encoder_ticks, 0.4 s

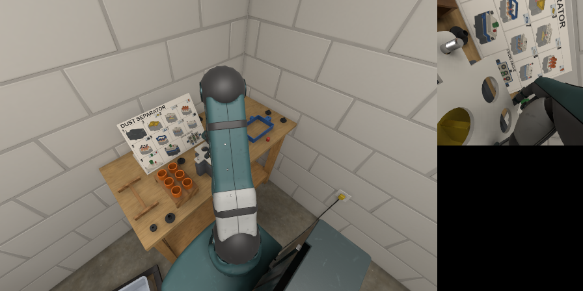R joints 36 35 123 -23 -44, 489 -323 126, -2 -50 -87, 100 -3 -1, 53, tips 15 1 125, 15 92 126, 7 45 63. Torso joints 709. Base. Head -44 48. Camera -3 118 839, 48 -46 -74, -69 -72 0
2453,2444,3446,1782,1543,53,15,1,125,15,92,126,7,45,63,709,0,0,2048,1547,2595

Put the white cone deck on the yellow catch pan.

2453,2451,3445,1777,1543,38,16,14,125,16,78,127,7,45,62,709,0,0,2048,1549,2595
